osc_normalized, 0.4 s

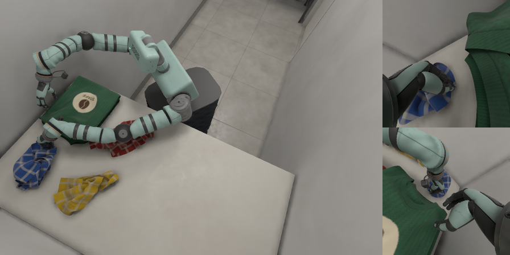R 692 -75 982, 0 0 -100, 81 59 0, 40, tips 12 13 105, 18 66 105, 4 66 105. L 793 51 833, 0 0 -100, -96 27 0, 0, tips 13 -34 105, 18 -43 105, 4 -41 105. Base. Camera 463 703 1898, -30 -34 -89, -87 49 10

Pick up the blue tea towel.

[0.004, -0.001, -0.003, 0.000, 0.000, 0.000, 0.00, 0.000, 0.000, 0.000, 0.000, 0.000, 0.000, 0.000, 0.000, 0.000, 0.010, 0.019, 0.111, -0.010, -0.044, 0.000, 1.00, 0.000, 0.000, 0.000, 0.000, 0.000, 0.000, 0.000, 0.000, 0.000, 0.000, 0.000, 0.000]
